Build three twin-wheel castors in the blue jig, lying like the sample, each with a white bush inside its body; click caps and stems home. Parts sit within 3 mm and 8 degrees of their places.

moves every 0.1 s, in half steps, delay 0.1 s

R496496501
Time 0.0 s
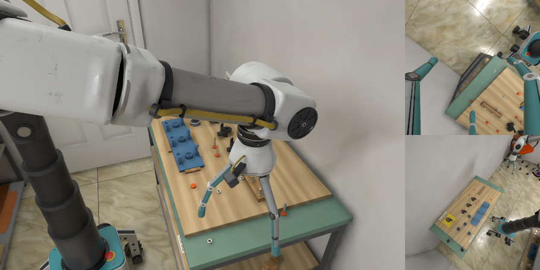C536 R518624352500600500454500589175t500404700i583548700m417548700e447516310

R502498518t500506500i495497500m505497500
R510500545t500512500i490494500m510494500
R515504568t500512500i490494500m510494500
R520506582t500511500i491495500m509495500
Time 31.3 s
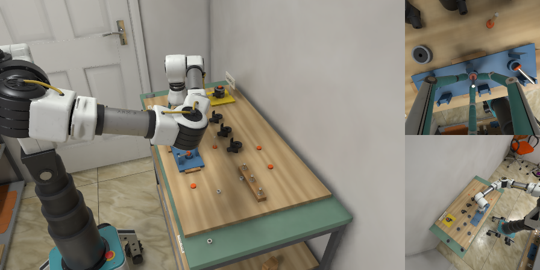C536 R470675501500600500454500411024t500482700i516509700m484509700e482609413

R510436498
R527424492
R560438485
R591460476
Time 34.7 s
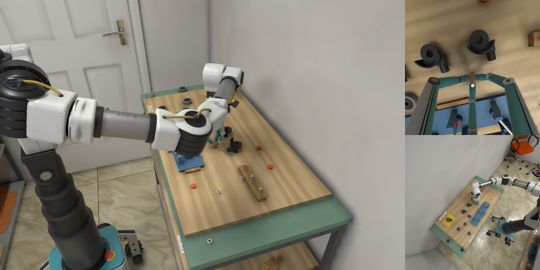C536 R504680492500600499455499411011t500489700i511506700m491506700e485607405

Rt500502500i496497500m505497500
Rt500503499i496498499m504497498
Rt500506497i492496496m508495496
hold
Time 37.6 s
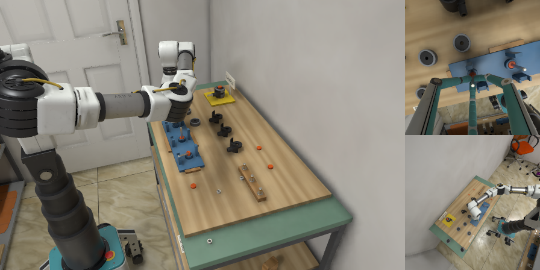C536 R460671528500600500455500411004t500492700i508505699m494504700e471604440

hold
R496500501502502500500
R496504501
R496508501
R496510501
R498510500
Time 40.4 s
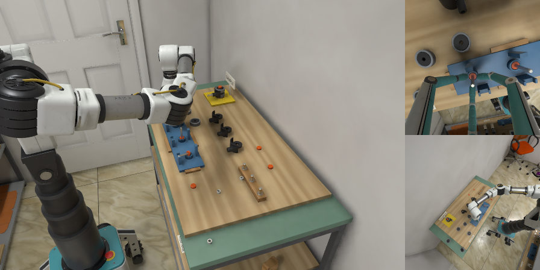C536 R460675528500600500454500411024t500481700i516509700m484509700e471606440

R500442492502502502500
R505424476507506505500
R512426452512512510500
R518446424520520514500
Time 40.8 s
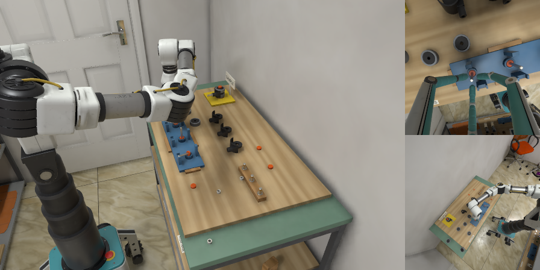C536 R461667527499600502453502412024t500481700i516509700m484509700e474603437

R522468405527524519500
R526484396529528520500
R524492394530528522500e522560331
R524500396530528522500
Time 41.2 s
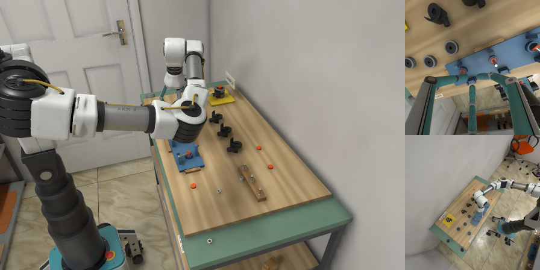C536 R464659513491598518441509420024t500481700i516509700m484509700e482608414

R522506397530526522500
R525508398529526520500
R522512397529528520500
R522516397529528520500
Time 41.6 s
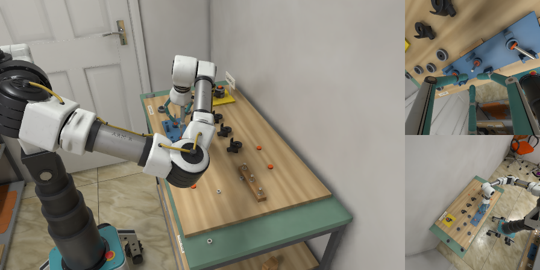C536 R468660496483591538427514433024t500481700i516509700m484509700e482618383

R522520397529528520500
R521526399530526522500
R521534401529526520500
R520544403529526520500
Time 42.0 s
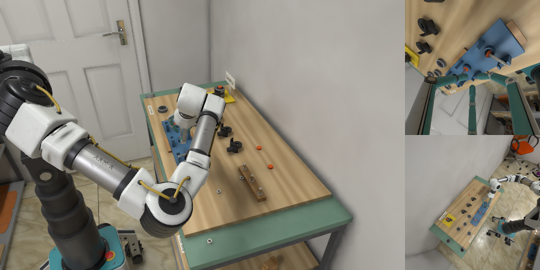C536 R472662479481580557415515450024t500481700i516509700m484509700e472622352

R517550420524522515500
R511554446517516511500
R505544474
hold
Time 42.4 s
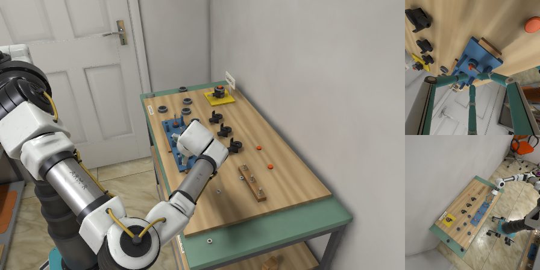C536 R476670465482568571407512464024t500481700i516509700m484509700e458621331

hold
R498500502
hold
hold
hold
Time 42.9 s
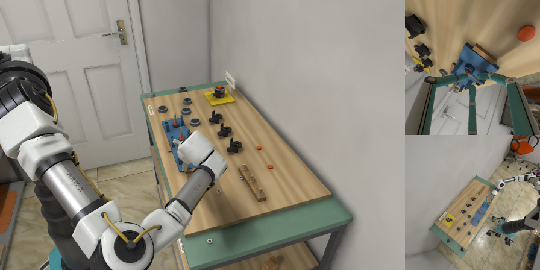C536 R476674464482567572407512466024t500481700i516509700m484509700e456622329

Rt500503500i497499500m503499500
R499500504499500504500t500504498i495497498m505497498
R499502506500500508500t500502500i498499500m502499500
R498504509500500508500
R496506509
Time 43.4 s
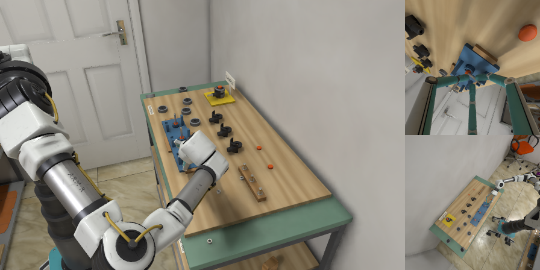C536 R476674464480567572407509466017t500485699i513508699m487507699e456623330

R496506509
R496506509
R496504509
R494504510
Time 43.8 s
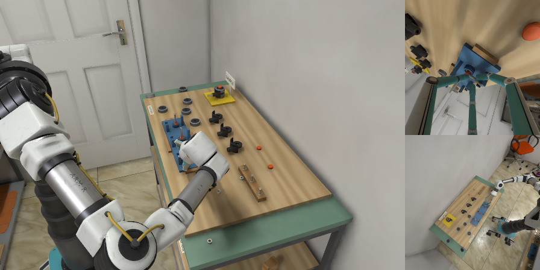C536 R476675466479567572406508466018t500484700i513508700m487508700e457625332

R493504508
R493506508
R495506507
R496504509
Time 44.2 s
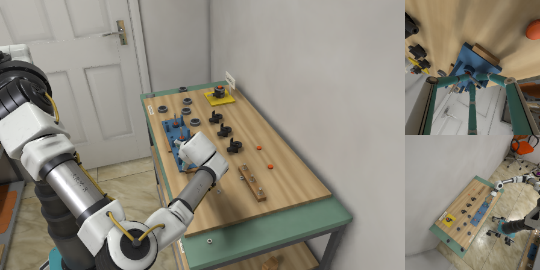C536 R476677467479567572406508466018t500484700i513508700m487508700e457626333

R495502507
hold
hold
R498498500
hold
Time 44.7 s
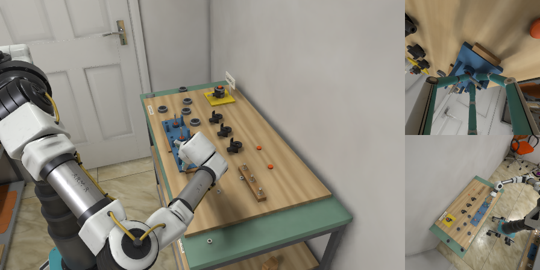C536 R475677468479567572406508466018t500484700i513508700m487508700e457626334

Rt500503500i497498500m503499500
Rt500505500i496497500m504497500
Rt500505500i495497500m504497500
Rt500505500i495497500m504497500
Rt500505500i495497500m505498500
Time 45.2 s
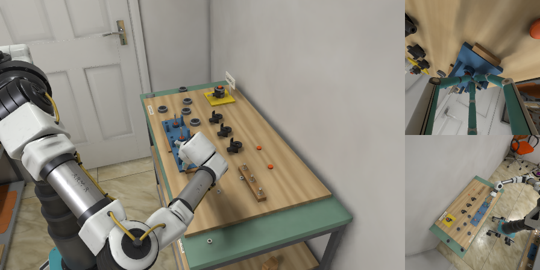C536 R475677468479567572406508466008t500490700i509505700m490505700e457626334

Rt500505500i499500500m501500500
Rt500502500i497499499m503500499
Rt500504498i492496497m508496497
Rt500504498i490495496m510495496
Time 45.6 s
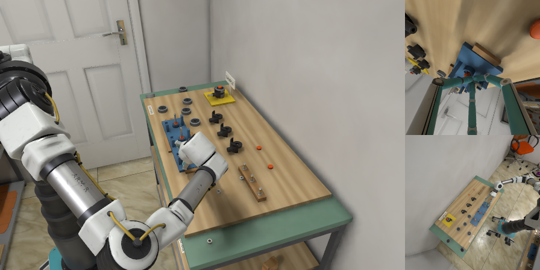C536 R475677468479567572406508466003t500494700i508504700m491504700e457626334

Rt500504498i491496497
Rm508497497
Rm508497497
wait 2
Rt500503499i494497497m507498498
Rt500498500i499500499m502501499
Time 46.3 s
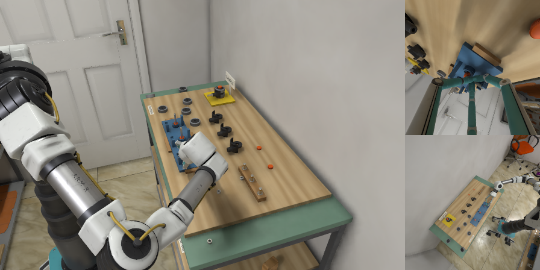C536 R475677468479567572406508466000t500495699i506503700m493502699e457626334

Rt500492501i505504500m496504500
Rt500491500i507505500m495505500
Rt500493501m495505501
hold
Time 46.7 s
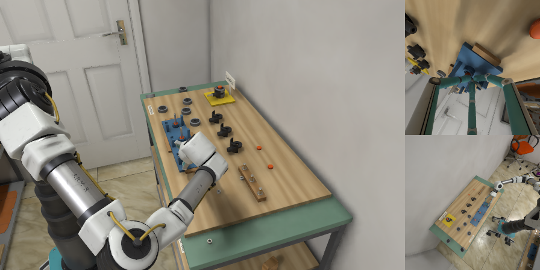C536 R475677468479567572406508466011t500488699i510506699m489505699e457626334

Rt500499500m499501500
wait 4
R497498503
R495498503
R493500506
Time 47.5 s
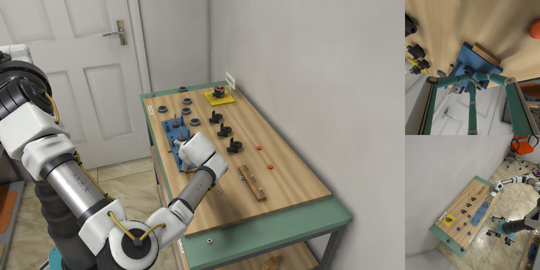C536 R475677468479567572406508466018t500485699i513507699m487508699e457626334

R493500506
hold
hold
R496498501
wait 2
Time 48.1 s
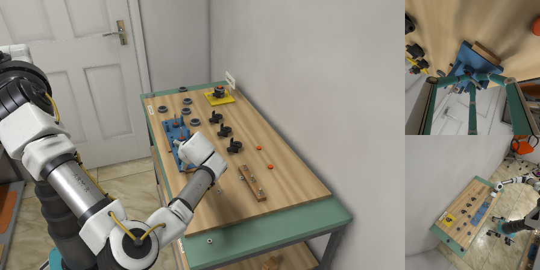C536 R474678469479567572406508466018t500485699i513507699m487508699e457627334

Rt500504500i496498500m504497500
hold
Rt500504500i496498500m504497500
Rt500505500i496498500m504498500
Rt500499500i496498500m501500500
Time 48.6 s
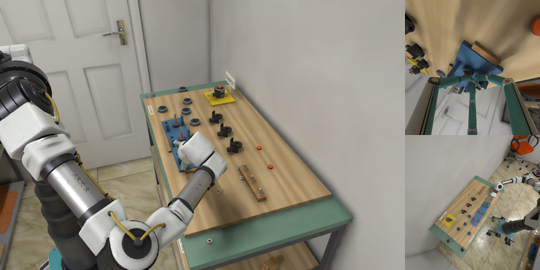C536 R474678468479567572406508466010t500488699i510506699m490505700e457627334

Rt500502499i496498498m505497498
Rt500505498i494496497m508495497
Ri494497497m508496497
Rm507497497
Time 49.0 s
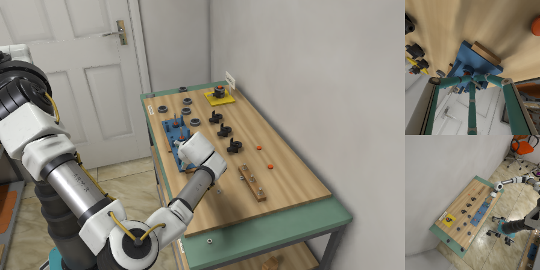C536 R475678468479567572406508466007t500490699i509504699m491504700e457627334

Ri493498497
hold
hold
R496490501
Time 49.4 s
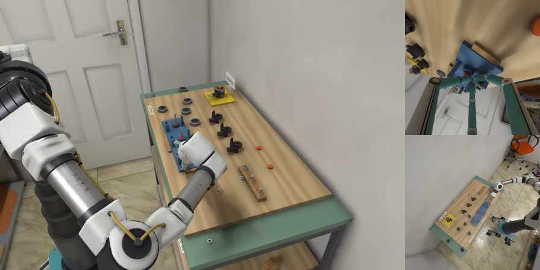C536 R475678468479567572406508466006t500491699i509504699m492504699e457627334

R497482503
R499474504495496497500
R499472506490492494500t500502499i493499498m508498497
R502472510485486489500
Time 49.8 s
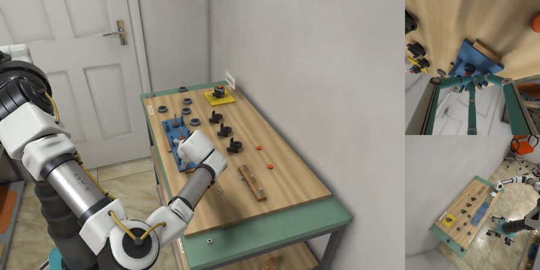C536 R474676469479567571407508465005t500492698i508504699m491504699e458626334

R500476510480482486500m508499497
R501478512478478482500
R501480512476478483500i493499498
R503482512476476483500
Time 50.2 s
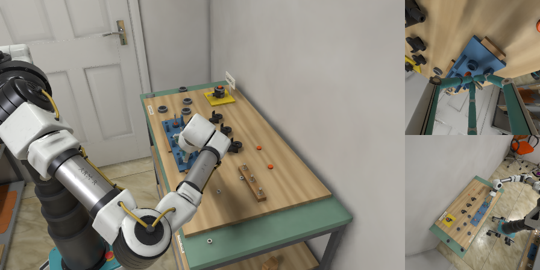C536 R475672469478576562411511455005t500493698i509504699m492504699e464624341

R500484510476476483500
R500486510476476483500t500500501i492499498
R500486510475478481500m508499498
R501488512475478481500
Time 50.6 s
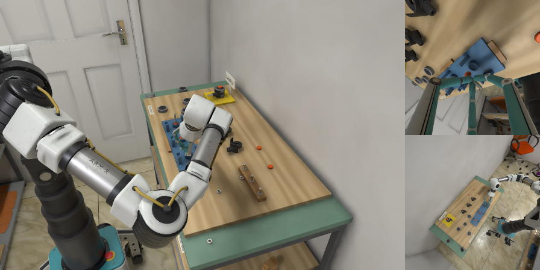C536 R476670470479586547420512441005t500493698i509504699m492504699e472621351

R501488512476478483500t500500499
R501490512476478483500i492499497m509499497
R499492513476478483500
R499492513476478483500t500502500i494497498m506496498
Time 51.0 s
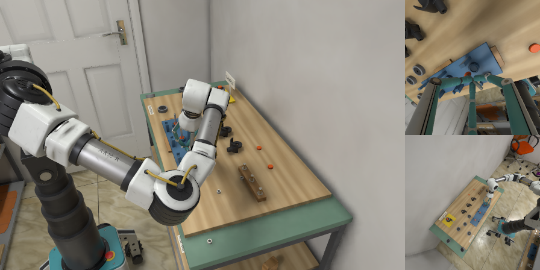C536 R476669471483594531430511429005t500492698i509505699m492505699e478618362

R499494513476478483500
R499494513475476481500
R499496515477476480500m507499497
R499498515477478480500
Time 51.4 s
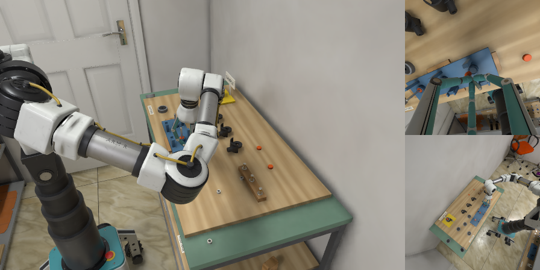C536 R477669472490598515442506419004t500493698i509504699m492503699e483614375

R499500515478480482500
R498500511483486489500m507499498
Ri493498497
R498498500498498498500
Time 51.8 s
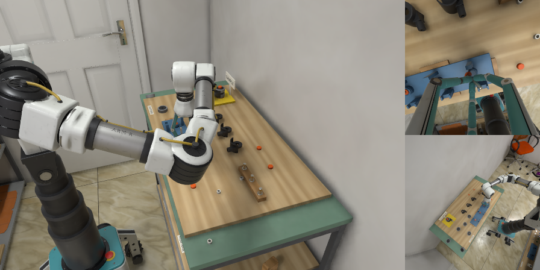C536 R478669474499600501453501412004t500493698i509504699m492504699e485611386

hold
Ri493499498
hold
R498496502495500503500
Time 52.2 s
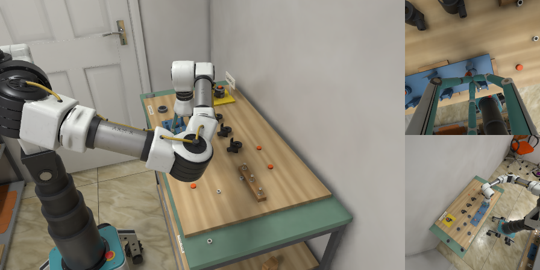C536 R478669473500600500454500411004t500493698i509504699m492504699e485611386

R499496504489500505500t500501499e505484523
R500496508481500508500e511466543
R500498510474498512500e513454557
R503498512469500515500e510452572
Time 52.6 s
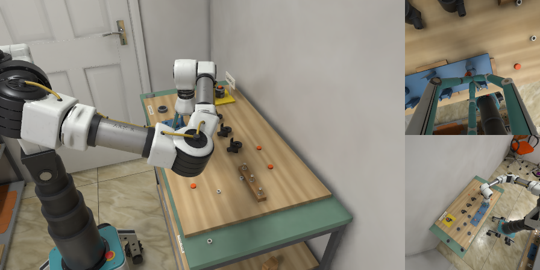C536 R478669474497600494454494411004t500493698i509504699m492504699e486608390

R503500512465500516500e504456583
R503504512463500516500e497460587
R503506512463500516500e491464590
R503508512464500514500e485468591
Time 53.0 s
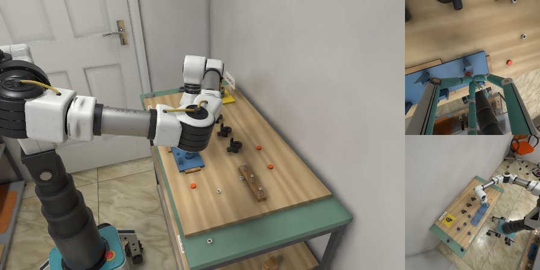C536 R478670474487596474456471415004t500493698i509504699m492504699e487600404

R503510512466498514500e481474590
R502510510470498513500m508499498e478480585
R502508508474500512500e476484575
R501508506479500509500i492499497e477490561
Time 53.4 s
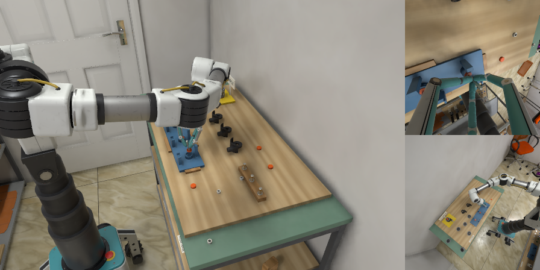C536 R479671475479586454460449424004t500493698i509504699m492504699e484595421

R499506504485500505500e480496549
R498504502490500502500
Ri493499498
hold
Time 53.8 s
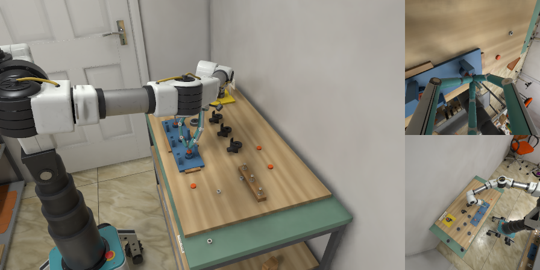C536 R479672475475579445463439430004t500493698i508504699m492504699e480594430

hold
R496498501500500500500i492498497
R496502501495500505500
R496504501490500508500
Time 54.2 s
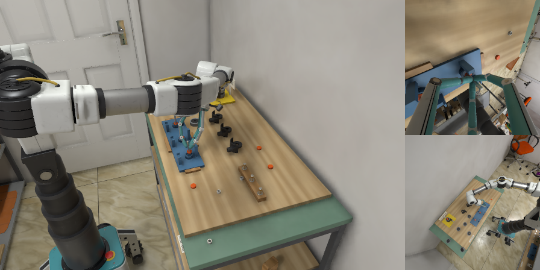C536 R479672475475579444463439430004t500493698i509504699m492504699e480594430

R496506501i493499498e484506528
R494506501t500500501e490496521
R496504499m508499497e497492513
R498506498i492499498e498494509
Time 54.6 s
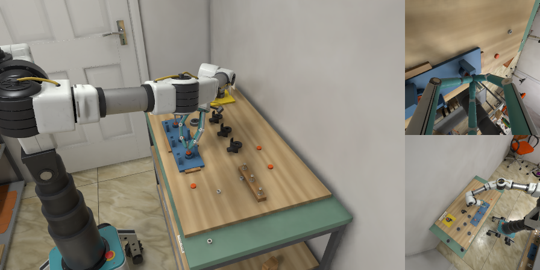C536 R478673475472575441465434433004t500493698i509504699m492504699e478595434

R498506500500500500500t500500499e496496509
R498506500e496496509
R498506500e496496509
R496506501e497498507
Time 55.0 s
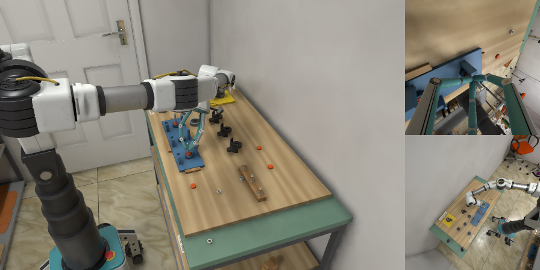C536 R478675475472575440465434433004t500493698i509505699m492504699e477593435

Rt500501500i494497498m506497498e497500507
hold
R498498498
hold
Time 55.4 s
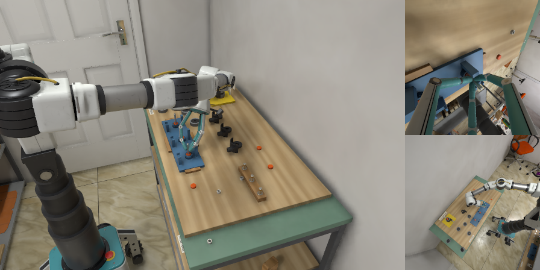C536 R478676475472575440466434433004t500493698i509504699m492504699e477593436

hold
hold
Ri493499498
Ri497499499m503499499
Rt500499500i500499500m501500500
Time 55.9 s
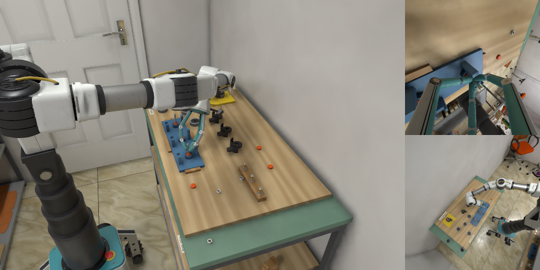C536 R478676475472575441466434433004t500493698i509504699m492503699e477593435

Ri501500500m499500500e497496507
Rt500498500i501501500m499501500
Rt500497500i502502500m498501500
Rt500497500i502502500m498502500
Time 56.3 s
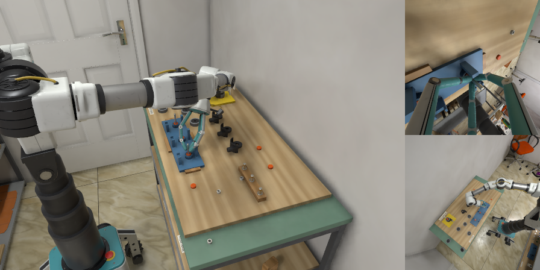C536 R478676474472575440466434433008t500491698i511504699m490504699e477592436

Rt500495501i504503500m495503500
Rt500495501m496503500
Rt500496501i502502500
hold
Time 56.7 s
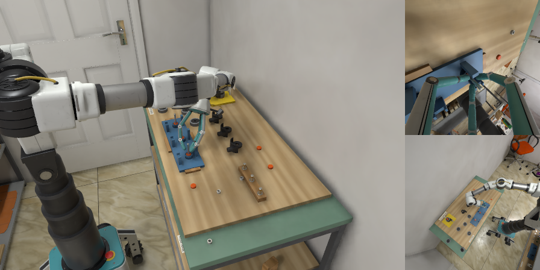C536 R478676475472575440466434433019t500485699i515508699m486508699e477592436

Rt500499501m500501500
hold
Rt500499500e498494509
hold
R496492501
R496486501
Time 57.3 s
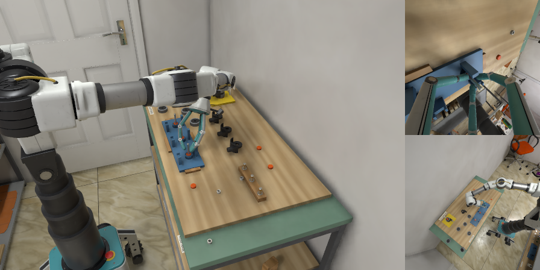C536 R478676475472575440465434433021t500483699i515508700m486508699e477591436

R498476500
R498466500
R498456500
R498448500e506464499
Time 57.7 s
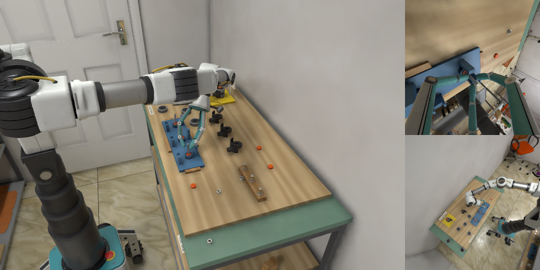C536 R478671475472575441465434433021t500483699i515508700m486508699e478588435

R496448499e505458497
R498450500
R496462501
hold
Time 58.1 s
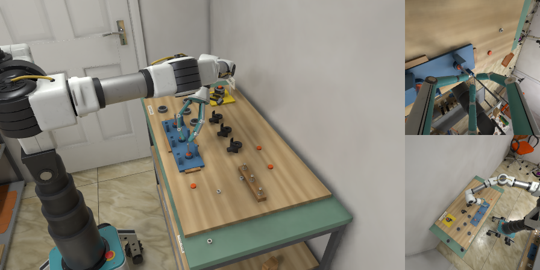C536 R478663475472575441465434433021t500483699i515508700m486508699e479581434

hold
R498496498
hold
hold
R497484513506492499500t500494500i505503500m495503500
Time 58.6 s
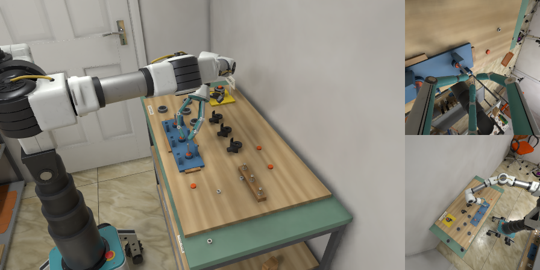C536 R478661475472575441465434433021t500483699i515508700m486508699e480580434

R496472528514484499500t500489500i510506500m490506500
R495468542524476499500t500485500i513508500m486508500
R495476550528472498500t500486500i512508500m487507500
R496482554532468497500i508505500
